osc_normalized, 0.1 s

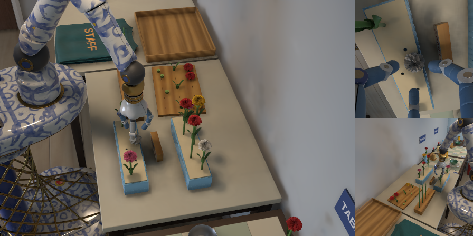R 275 -294 125, 0 0 -100, 42 -91 0, 51, tips 0 -33 147, 29 17 147, -30 17 146. Base. Camera -184 -1195 1225, 40 57 -72, 84 -54 4

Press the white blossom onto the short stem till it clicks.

[0.001, 0.002, -0.051, -0.006, 0.004, 0.000, 0.34, 0.000, 0.009, -0.003, -0.012, -0.006, -0.003, 0.015, -0.009, -0.003, 0.000, 0.000, 0.000]
